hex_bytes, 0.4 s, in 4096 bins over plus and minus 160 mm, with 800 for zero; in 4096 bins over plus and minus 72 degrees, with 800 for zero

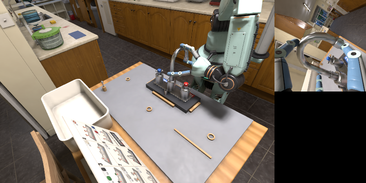R 174 398 667, -62 -3 78, -3 100 1, 134, tips 0 -69 146, 47 35 151, -86 45 139. Base. Camera 1472, -8 66 75, 99 12 0

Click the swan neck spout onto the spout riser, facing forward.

8008008008008008000008006EA7F596390F7B8800800800800800800
